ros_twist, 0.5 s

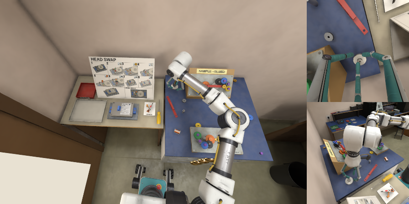R 757 -79 35, 13 0 -99, 71 70 9, 32, tips 0 -22 199, 19 11 200, -19 11 199. Base. Camera 192 3 829, 47 6 -88, 13 -99 0

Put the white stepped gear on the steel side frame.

twist: {linear: {x: 0.009, y: 0.002, z: 0.004}, angular: {x: 0.07, y: 0.06, z: -0.65}}
gripper: {position: 0.032}
thumb: {thumb_x: 0.000, thumb_y: 0.000, thumb_z: 0.000}
index: {index_x: 0.000, index_y: 0.000, index_z: 0.000}
middle: {middle_x: 0.000, middle_y: 0.000, middle_z: 0.000}
cmd_vel: {linear: {x: 0.000, y: 0.000}, angular: {z: 0.000}}
